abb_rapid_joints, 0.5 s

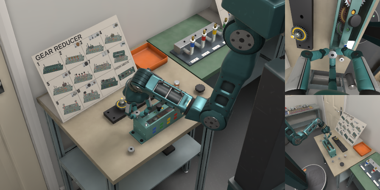R joints -32 1 105 -26 -76 -138, 407 148 105, 0 0 -100, -98 19 0, 19, tips 0 -18 151, 16 9 151, -15 8 151. Torso joints 824. Base. Camera -499 666 1243, 61 -36 -71, -53 -85 -1
MoveAbsJ [-31.8,1.3,104.7,-26.3,-75.9,-137.9], vmax, fine, tool0;
g_MoveTo 19.0;
Set_thumb [0.0,-18.4,150.9];
Set_index [15.7,9.0,150.8];
Set_middle [-14.6,8.4,150.7];
Set_torso [823.7];
Set_base [0.0,0.0,0.0];

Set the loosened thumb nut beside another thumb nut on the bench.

MoveAbsJ [-38.7,5.1,101.5,-32.6,-83.1,-125.9], vmax, fine, tool0;
g_MoveTo 4.2;
Set_thumb [0.0,-0.7,141.5];
Set_index [-7.4,-4.4,135.4];
Set_middle [8.4,-5.0,135.5];
